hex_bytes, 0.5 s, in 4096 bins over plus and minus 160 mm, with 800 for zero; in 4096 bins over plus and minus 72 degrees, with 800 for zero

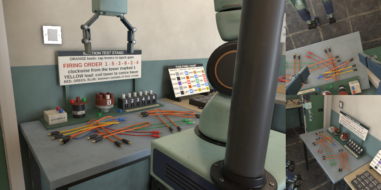R -104 37 728, 0 100 0, -81 0 -58, 138. Base. Camera 387, 0 23 97, 100 -2 0

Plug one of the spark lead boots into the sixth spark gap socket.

7FE800A59800800800000800800800
